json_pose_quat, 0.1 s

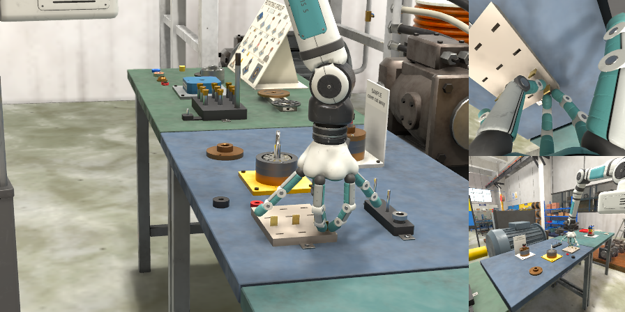R 469 -332 35, 0 0 -100, -20 -98 0, 17, tips 0 -16 146, 113 -37 129, 10 13 147, -9 13 146, -111 -36 131. Base. Camera -222 -1446 542, 40 87 -29, 91 -41 2
{"arm": {"position": [0.469, -0.332, 0.035], "rotation": [0.000, -0.995, 0.098, 0.000], "gripper": 0.017, "thumb": [0.000, -0.016, 0.146], "index": [0.113, -0.037, 0.129], "middle": [0.010, 0.013, 0.147], "ring": [-0.009, 0.013, 0.146], "little": [-0.111, -0.036, 0.131]}, "base": [0.000, 0.000, 0.000]}

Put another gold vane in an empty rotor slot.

{"arm": {"position": [0.468, -0.332, 0.035], "gripper": 0.012, "thumb": [0.000, -0.013, 0.146], "index": [0.112, -0.037, 0.129], "middle": [0.008, 0.009, 0.146], "ring": [-0.008, 0.011, 0.146], "little": [-0.114, -0.037, 0.128]}}
